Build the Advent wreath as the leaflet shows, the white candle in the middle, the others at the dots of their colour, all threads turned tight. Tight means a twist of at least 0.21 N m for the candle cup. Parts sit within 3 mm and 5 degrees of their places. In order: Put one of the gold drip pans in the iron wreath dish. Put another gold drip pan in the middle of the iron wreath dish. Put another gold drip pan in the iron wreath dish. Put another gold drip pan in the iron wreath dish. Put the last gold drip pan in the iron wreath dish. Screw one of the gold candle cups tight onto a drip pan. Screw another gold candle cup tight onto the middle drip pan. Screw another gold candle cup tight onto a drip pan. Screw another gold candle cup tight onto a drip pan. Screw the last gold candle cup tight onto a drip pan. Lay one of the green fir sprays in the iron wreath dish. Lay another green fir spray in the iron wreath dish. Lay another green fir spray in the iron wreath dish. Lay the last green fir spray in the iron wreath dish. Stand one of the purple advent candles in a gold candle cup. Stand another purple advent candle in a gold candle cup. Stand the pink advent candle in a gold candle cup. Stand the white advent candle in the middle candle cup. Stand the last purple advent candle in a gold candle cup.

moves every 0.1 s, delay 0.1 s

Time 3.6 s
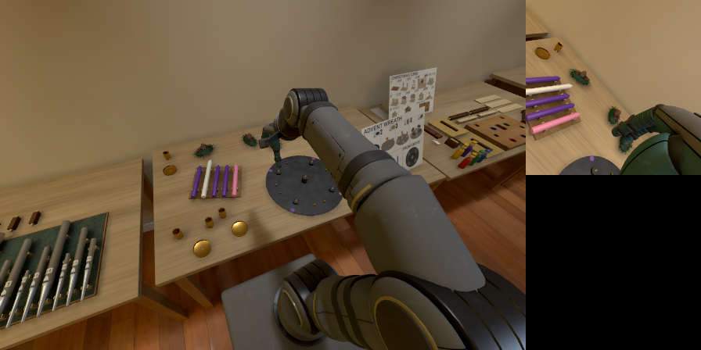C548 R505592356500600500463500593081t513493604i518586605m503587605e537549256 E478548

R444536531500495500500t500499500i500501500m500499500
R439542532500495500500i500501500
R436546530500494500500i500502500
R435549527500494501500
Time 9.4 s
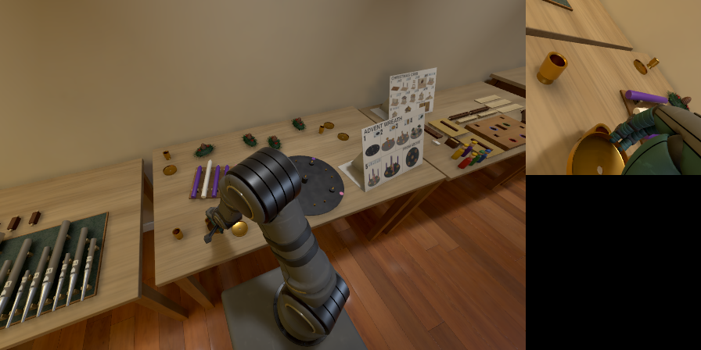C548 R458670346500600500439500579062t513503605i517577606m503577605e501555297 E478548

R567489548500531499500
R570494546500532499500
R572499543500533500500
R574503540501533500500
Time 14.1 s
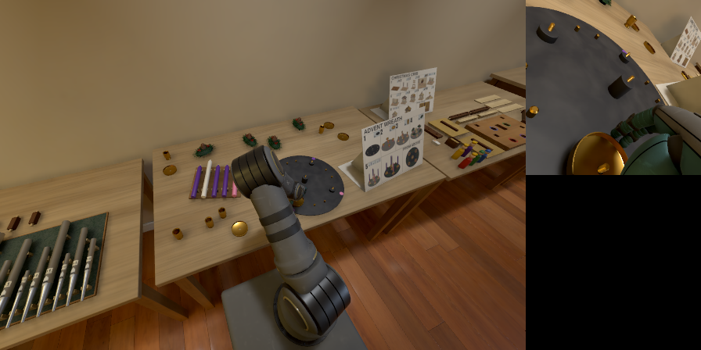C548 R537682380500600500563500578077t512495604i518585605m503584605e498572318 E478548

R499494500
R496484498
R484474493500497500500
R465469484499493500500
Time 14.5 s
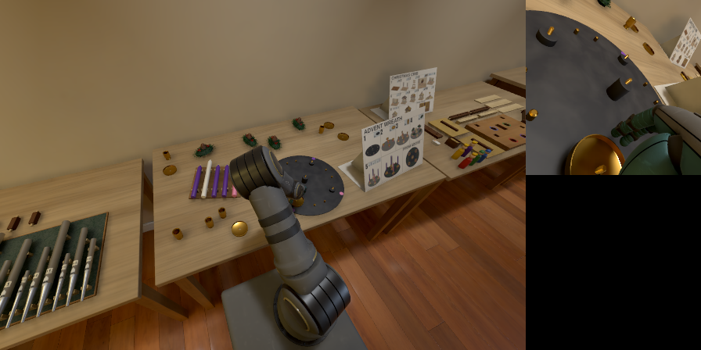C548 R537679379500600500563500578079t513493604i518585605m503586605e497571317 E478548

R447469476499489500500
R433473470499486500500
R426480467500483500500
R422488465500482500500
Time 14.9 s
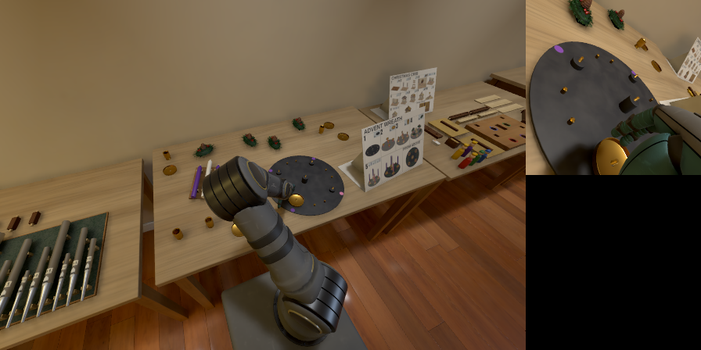C548 R520670372500600500553500585079t513493604i518585605m503586605e489565303 E478548

R422497462500482500500
R423506460499483500500
R429513459499485500500
R436517460499488501500
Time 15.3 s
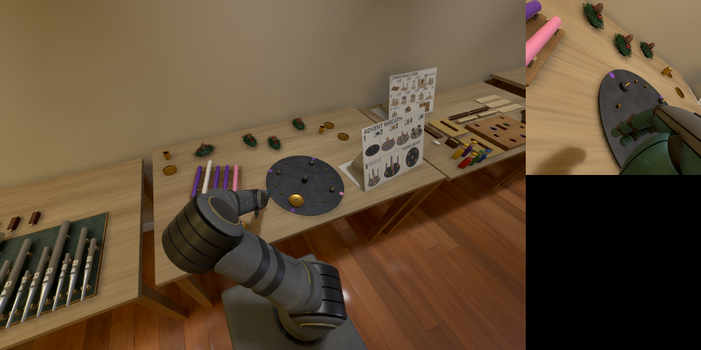C548 R496669361501600500536500593079t513493604i518585605m503586605e480565284 E478548

R448518465500492501500
R461517472500495501500
R475514481500497500500
hold
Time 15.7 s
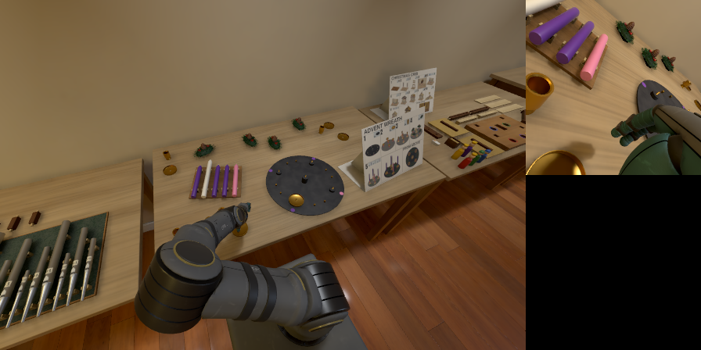C548 R479674350500600500528500596079t513493604i518585605m503586605e473571270 E478548

R495504496
hold
hold
hold
hold
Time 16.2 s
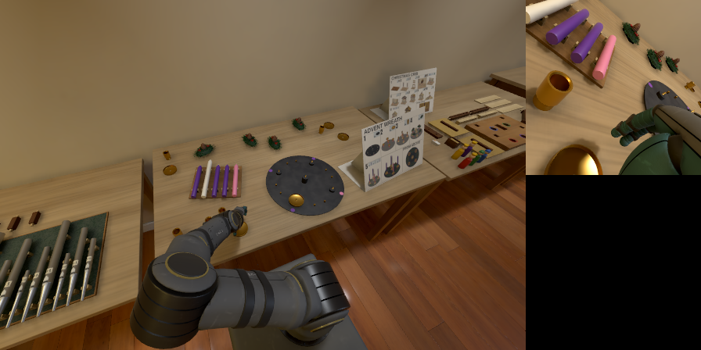C548 R477676348500600500527500596079t513493604i518585605m503586605e472574266 E478548

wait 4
R500508502
R500516502
R500523502
R500525501t500503500i500497500m500497500
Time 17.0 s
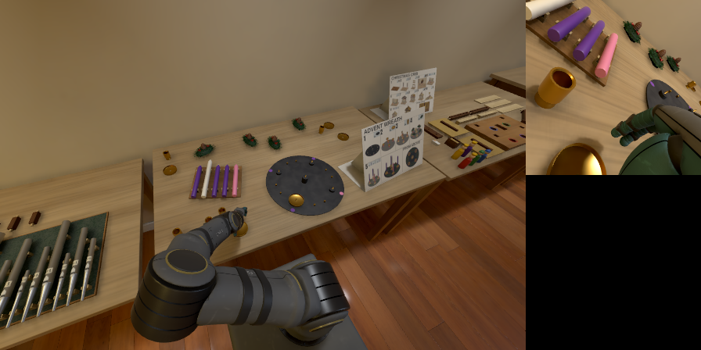C548 R477679348501600500527500596079t513493604i518585605m503586605e471575268 E478548

R501524500t500508500i500491500m500492500
R501521500t500508500i500493500m500497500
R500514500t500504500i500498500m500499500
Rt499500500i500501500m500498500
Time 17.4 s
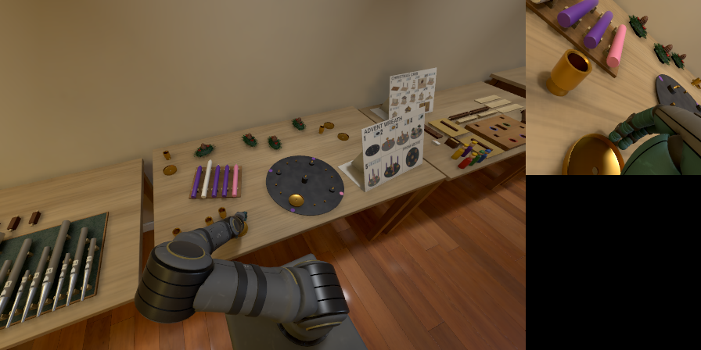C548 R477686348500600500527500596066t513501605i518578605m503581605e469578272 E478548

Rm500495500
hold
Rt500499500m500495500
Rm500495500
Rt500503500i500498500m500499500
Rt501509500i500495500m500498500
Rt501514500i499491500m500496500
Rt501513500m501495500
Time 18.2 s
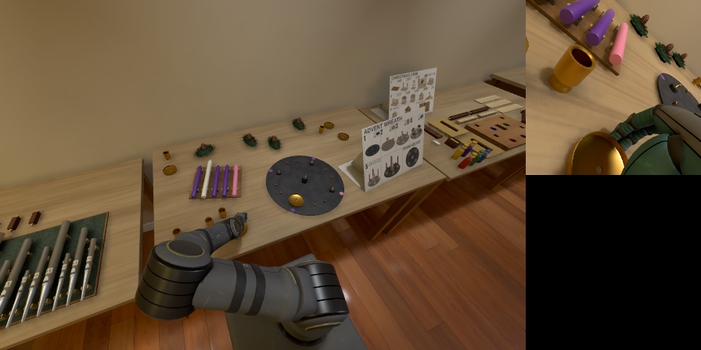C548 R477687348500600500527500596064t513501605i518578605m503578605e468579273 E478548

Rt500513500i500490500m501493500
Rt500513500i500489500m501493500
Rm500493500
Rt500514500
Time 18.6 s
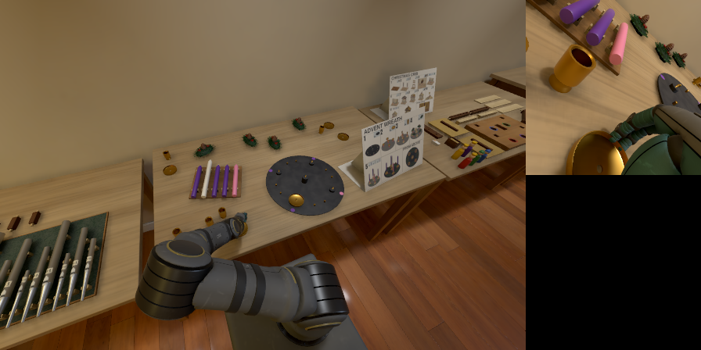C548 R477687348500600500527500596061t513503605i518577605m503577605e468579273 E478548

hold
hold
R503488503499501500500
R507476508500503500500
R518463521500508501500
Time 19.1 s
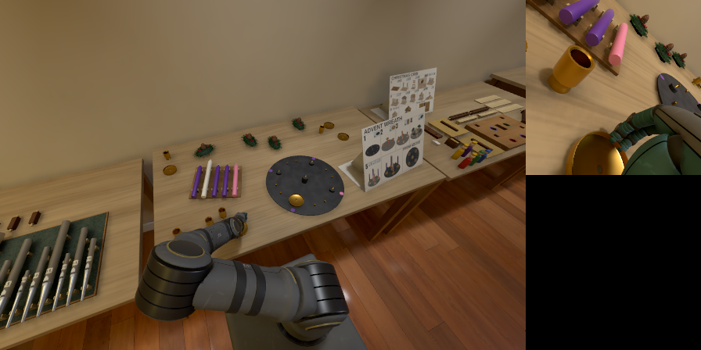C548 R477686348501600500527500596061t512502605i518576605m503576605e468579273 E478548

R532457534500514501500
R545457545500518500500
R555461552500519500500
R563469555500519500500
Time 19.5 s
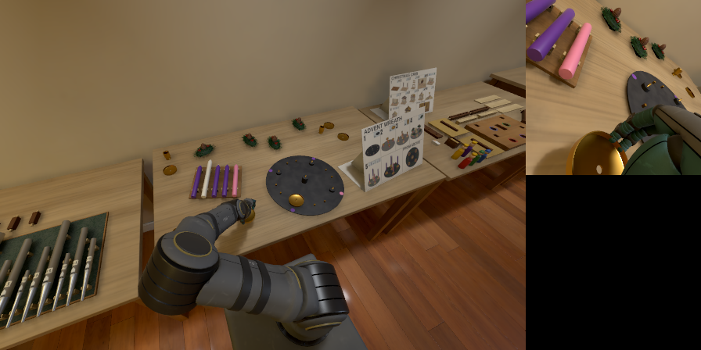C548 R486673359500600500540500591061t512502605i518576605m503576605e471575274 E478548

R567476557500517500500
R571483557500515500500
R572488556500513499500e521504562
R573494555500510499500e527507563
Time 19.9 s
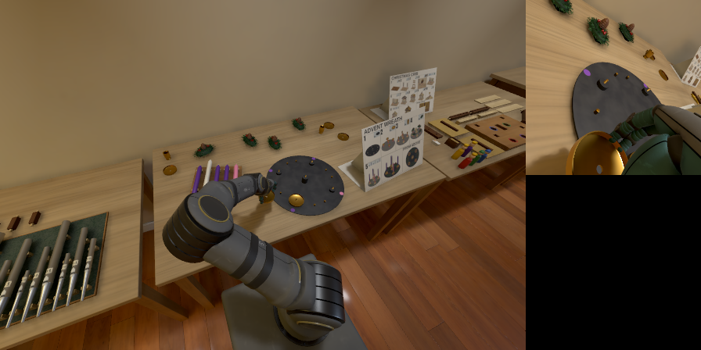C548 R507666376500600499557501582061t512502605i518576605m503576605e475573290 E478548

R573499555501508500500t502514500e533510563
R573504555501505500500e541512563
R572508555
R568511551
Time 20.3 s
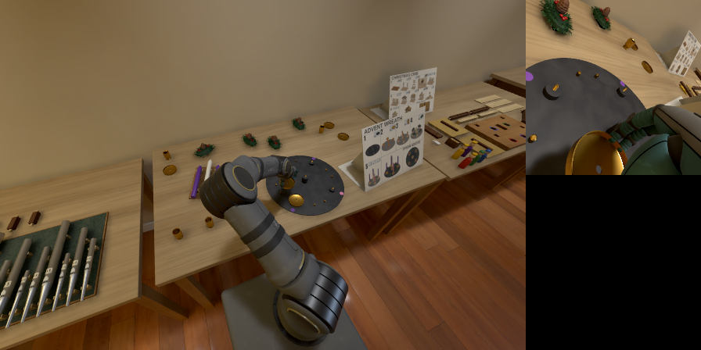C548 R530665393500600499564501577061t513502605i518576605m503576605e484576310 E478548

R560514546
R547515537501499500500
R534515528
R519511517
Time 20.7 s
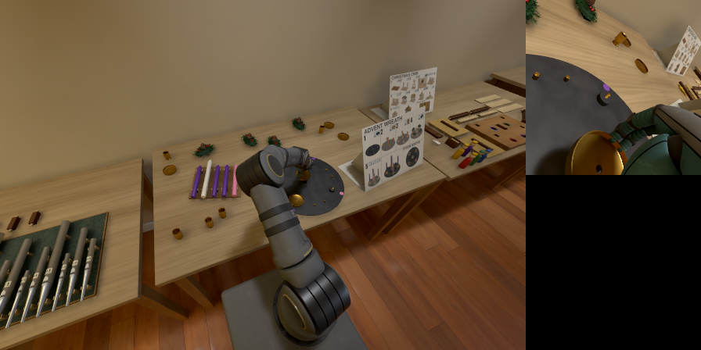C548 R548670407500600499564501577061t513502605i518576605m503576605e499582326 E478548

R509506508
Rt499515500
hold
hold
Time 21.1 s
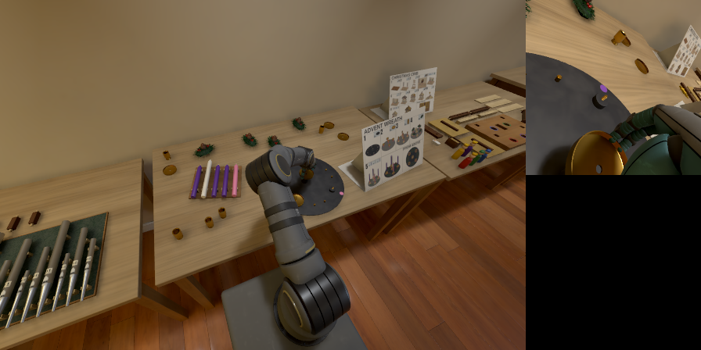C548 R552672410500600500563500577061t513502605i518576605m503576605e504585330 E478548

hold
hold
R499499500
R499499500500499500500
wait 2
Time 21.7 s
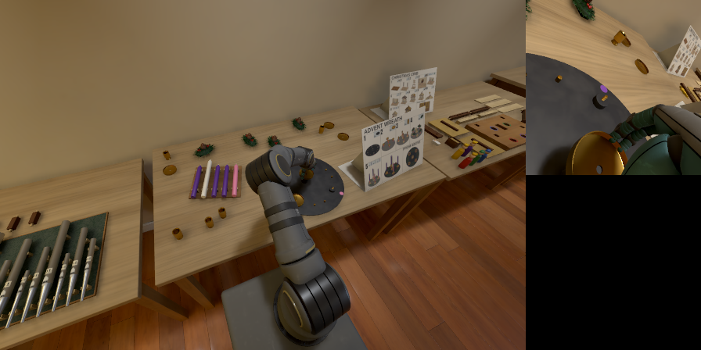C548 R552672410500600500563500577061t512502605i518576605m503576605e504585330 E478548

R500500500
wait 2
R500500500
R500502500
R500504500
R500506501
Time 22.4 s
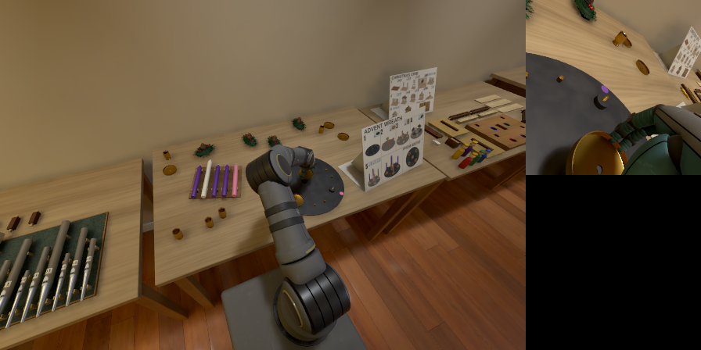C548 R552672410500600500563500578061t512502605i518576605m503576605e504585330 E478548

R500507500
R500507500
R500507500t502515500
R500507500
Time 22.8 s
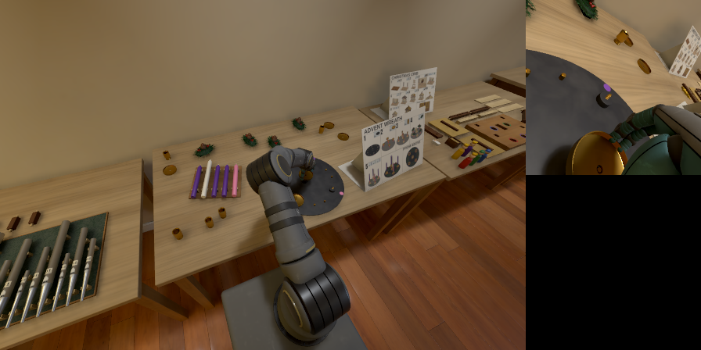C548 R551674410500600500563500578061t512502605i518576605m503576605e504586330 E478548

R500507500
R500507500
hold
hold
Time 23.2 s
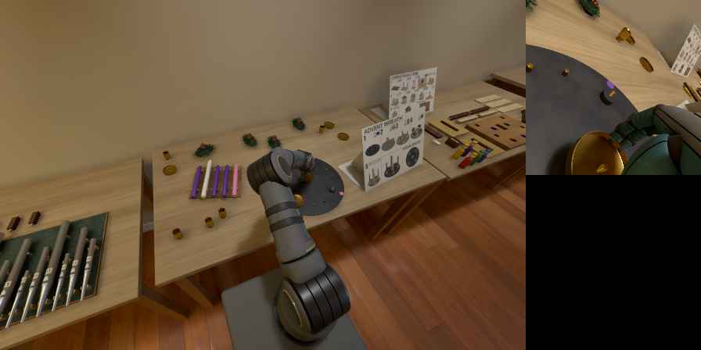C548 R551676410500600500563500578061t513502605i518576605m503576605e504587331 E478548

hold
R500501500t500509501i500494501m500497500
Rt500502500i500499500m500499500
R500500500t500499500i500501500m500501500
R500499500t500499500i500502500m500502500
Rt500498500i500502500m500502500
Rt500498500i500502500m500503500
Rt500493500i500507500m500508500
Rt500494500
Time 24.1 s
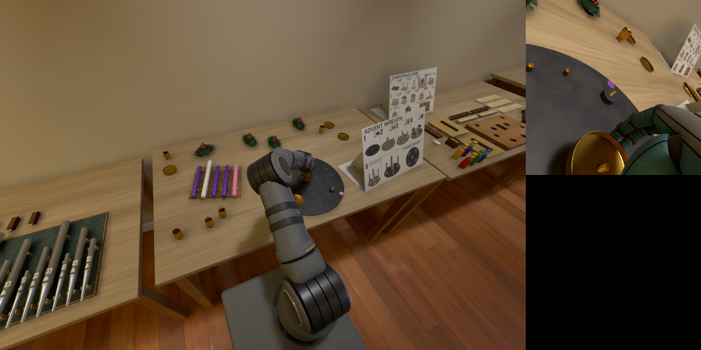C548 R551676410500600500563500578067t513499605i518579605m503578605e504587331 E478548

hold
Rm501502500
R501495500
R501486501
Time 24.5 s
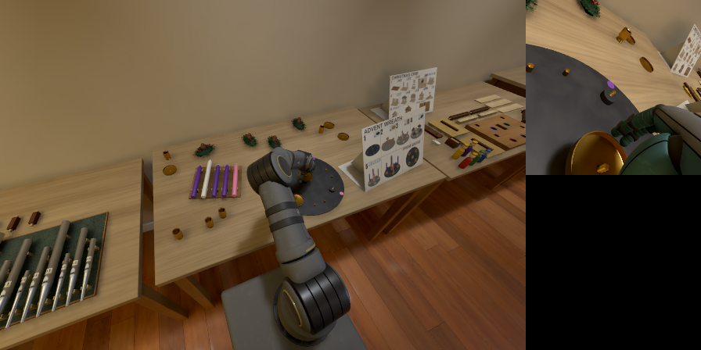C548 R551676410500600500563500578080t513493604i518586605m503585605e504587331 E478548

R502478508
R503475521500498500500
R502479529500497500500
R501485530500496500500
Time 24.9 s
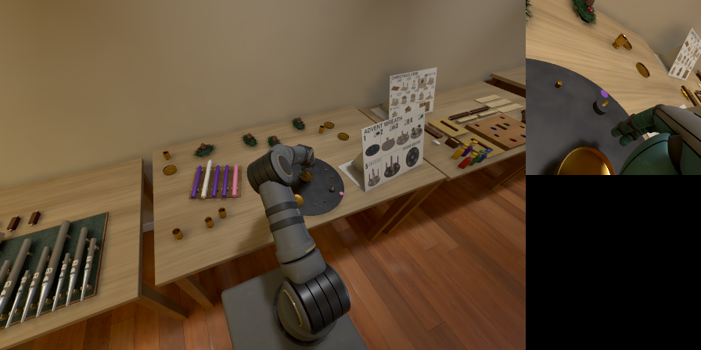C548 R552670414500600500562500578080t513493604i518586605m504585605e504586331 E478548

R499491523500496500500
R499496514
hold
hold
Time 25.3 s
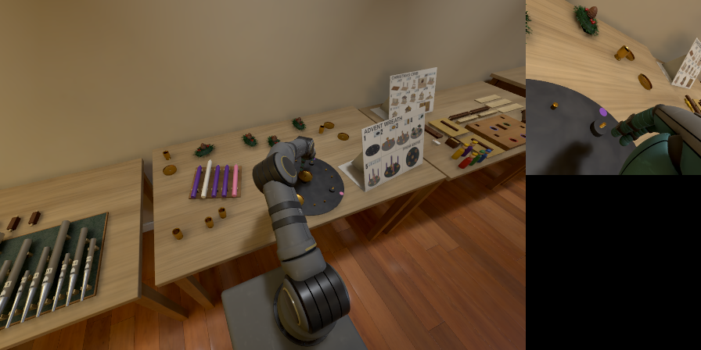C548 R552667421500600500559500581080t513493604i518586605m504585605e507589333 E478548

hold
hold
B501498500
B504493500
B509486501
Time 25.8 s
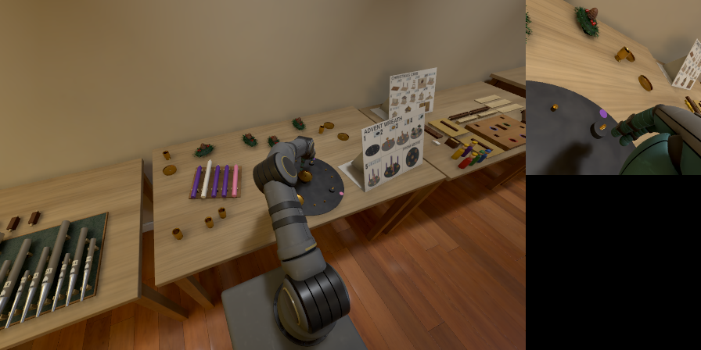C548 R552667421501600500559500581080t513493604i518586605m504585605e508590333 E478548

B515477501
B520469501
B524463502
B528457502
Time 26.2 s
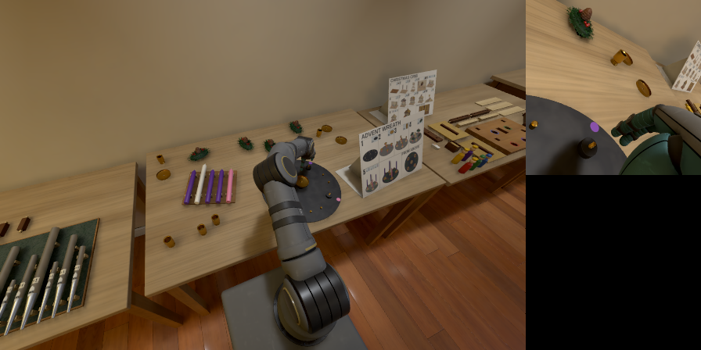C548 R552667421501600500559500581080t513493604i518586605m504585605e507590331 E478548

B532451502
R501500501 B535446503
B537443503
B538441503
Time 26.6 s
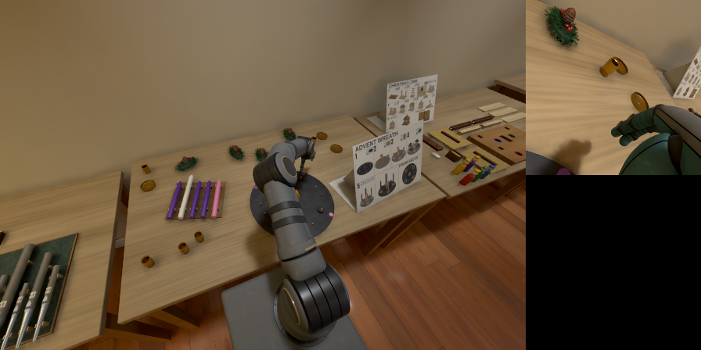C548 R552667421500600500559500581080t513493604i518586605m504585605e506590330 E478548

B539439503
B540439503
B539440503
B538441503
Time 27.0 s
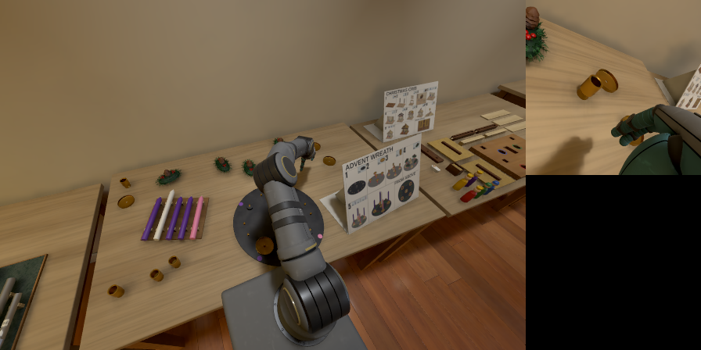C548 R552667421500600500559500581080t513493604i518586605m504585605e505590330 E478548

B536444502
B534448502
B530453502
B527459502
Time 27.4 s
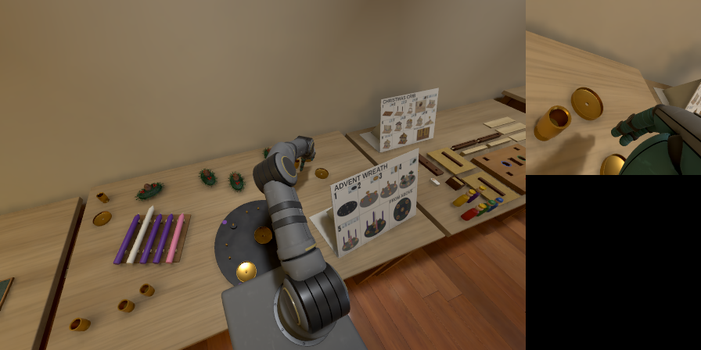C548 R552667421500600500559500581080t513493604i518586605m504585605e506590330 E478548

B522466502
B518473502
B513480501
B508488500
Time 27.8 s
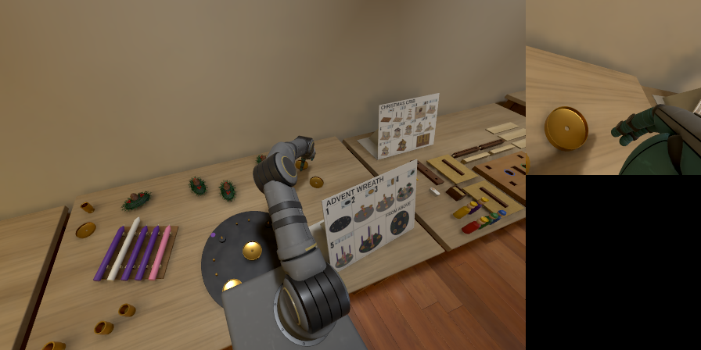C548 R552667421500600500559500581080t513493604i518586605m504585605e507590332 E478548

hold
hold
hold
hold
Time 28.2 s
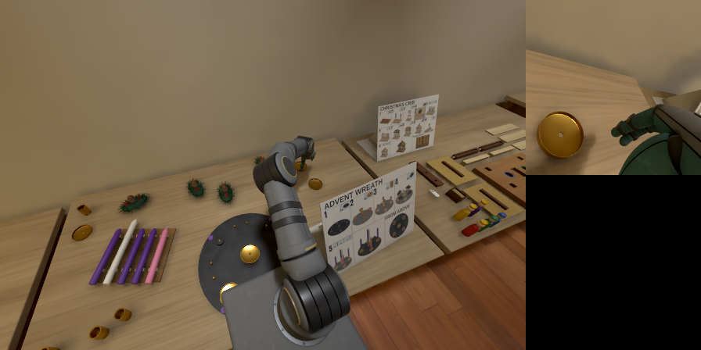C548 R552667421500600500559500581080t513493604i518586605m504585605e508590333 E478548

hold
R499501511500497500500
R497503523500494500500
R495511536500490500500
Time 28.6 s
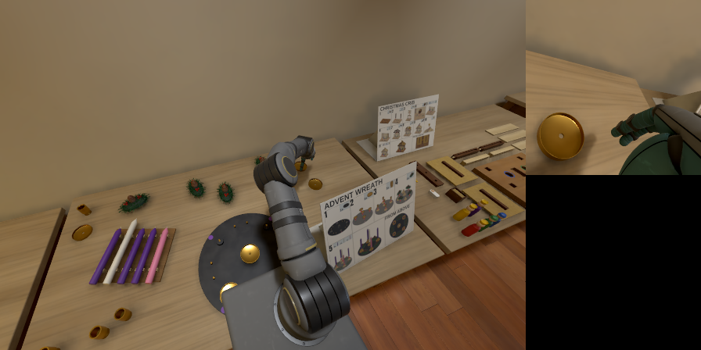C548 R552667423501600500558500582080t513493604i518586605m504585605e508590333 E478548

R494519541500488501500
R496524536501489501500
R499523527501492501500
R500516516501495501500
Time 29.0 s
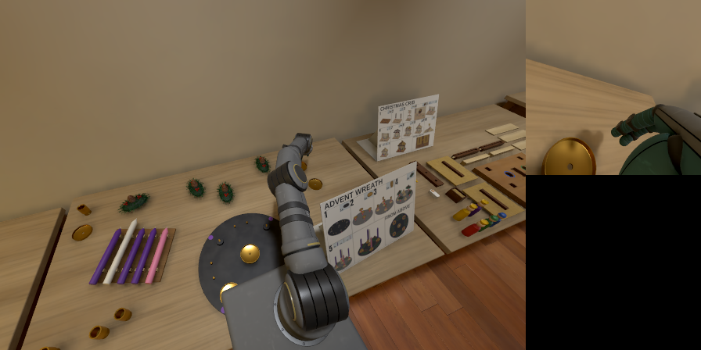C548 R550673434500600499548501588080t513493604i518586605m504585605e517602338 E478548

hold
R500503503
hold
hold
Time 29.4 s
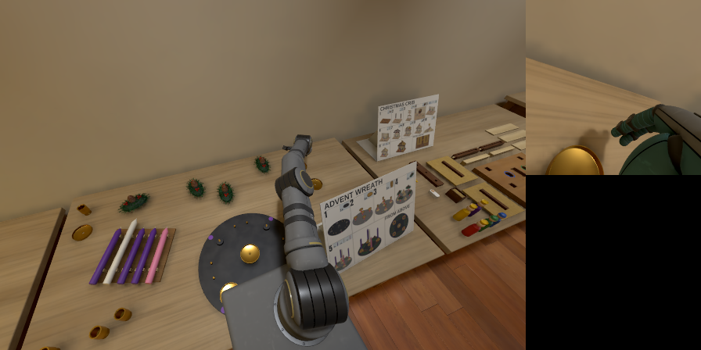C548 R550676437500600500545500589080t513493604i518586605m504585605e522609339 E478548

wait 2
R500507500
R500515500
R501523500
R501526500t500503500i499497500m500497500
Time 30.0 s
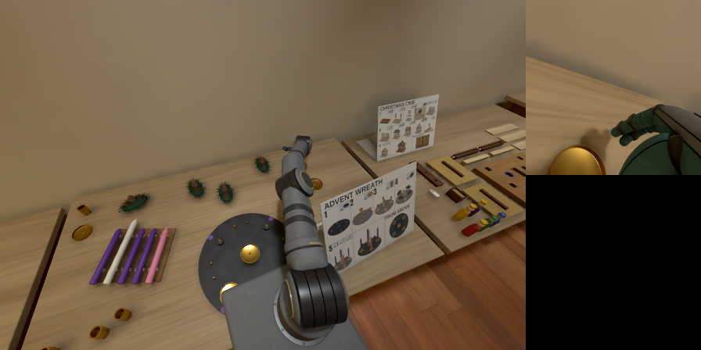C548 R550678437500600500545500589080t513493604i518586605m504585605e523610339 E478548

R500524500t500509500i499491500m500491500
R500521500t500507501i500494501m500499500
R500514500t500505500m500498500
Rt499500500i500499500m500498500
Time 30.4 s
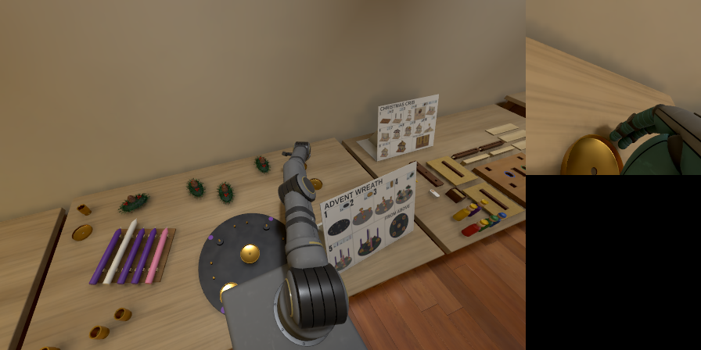C548 R550685437500600500545500589067t513500605i517579606m504580605e525616339 E478548

Rt500502499i500498499m500495500
Rt500503499m500495500
R500501499t500499500i500503500m500495501
Rm500495500
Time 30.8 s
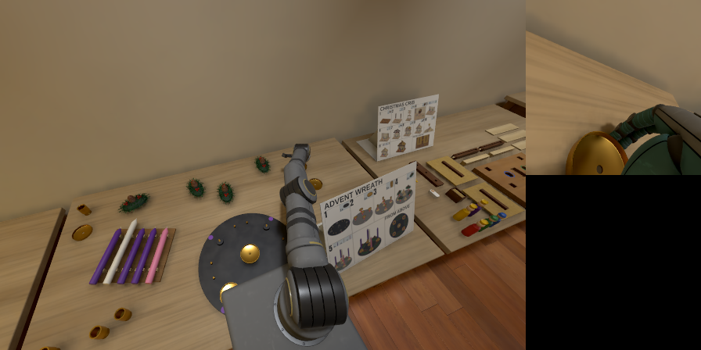C548 R550687437500600500545500589065t513501604i518578605m504580605e526618339 E478548

Rt500504500i500496500m500499500
Rt500511500i500491500m500498500
Rt501516500i500489500m500496500
Rt501516499i500490500m500495500
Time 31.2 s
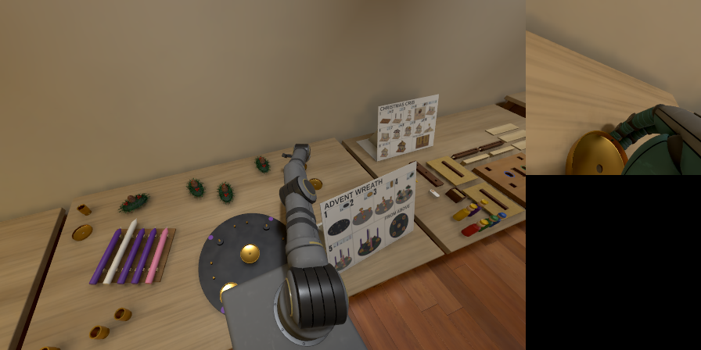C548 R550687437500600500545500589063t513502604i518578605m504578605e526618339 E478548

Ri499489500m500494500
hold
Rt501514500
hold
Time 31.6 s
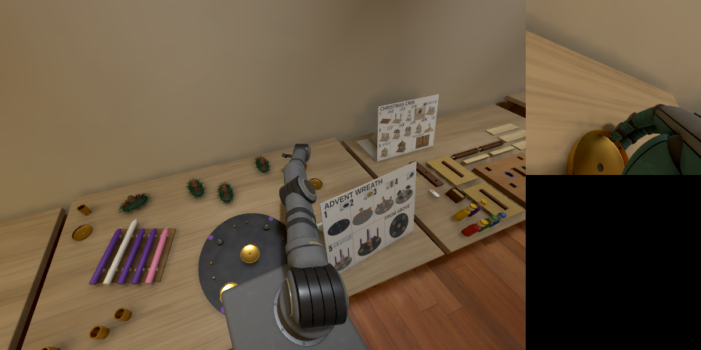C548 R550687437500600500545500589062t513504604i518578605m504578605e526618339 E478548

hold
R498490498
R495479496500501500500
R486464489500504500500
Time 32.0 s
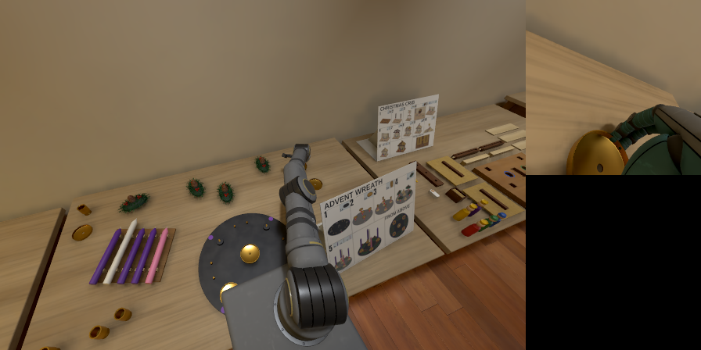C548 R550687437500600500545500589062t513503604i517577605m504577605e525617339 E478548

R477456479500508500500
R467452464500511500500
R461453451499514500500
R459460439499515500500e430445458
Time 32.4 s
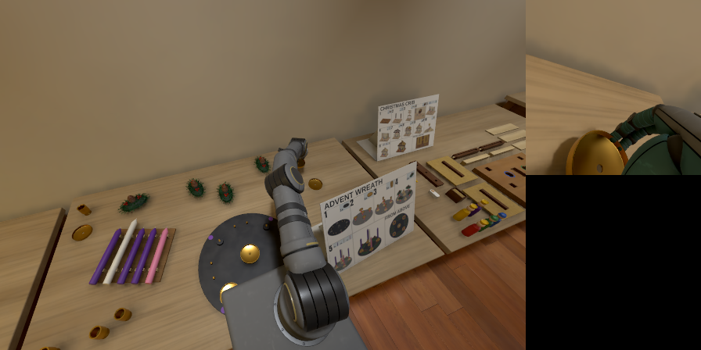C548 R545675432500600501551500586062t513503604i517577605m504577605e512602337 E478548

R459469431499515500500e432456450
R462480425499515500500
R464489422499514500500
R466498420499512500500
